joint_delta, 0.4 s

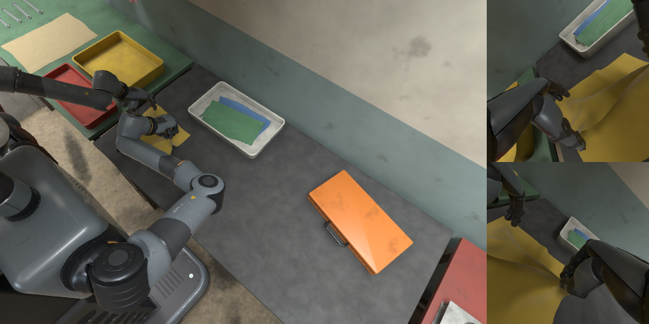R joints 65 5 -85 92 24 -92 101, 461 199 76, 4 -1 -100, 100 1 4, 0, tips 17 33 123, 23 46 123, 6 42 122, -14 43 57. L joints 12 99 -45 125 51 -38 56, 466 380 56, -17 0 -99, -99 0 17, 90, tips 17 5 124, 28 -98 125, 6 -103 125, -13 -41 67. Torso joints 660. Base. Camera 194 -430 977, 36 32 -88, 67 -74 0

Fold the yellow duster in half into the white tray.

R500500500499500500500500t503530487i499485493m500491494r500499501 L418560517530335590656486t499492500i499507500m500512500r500500499 B500500500
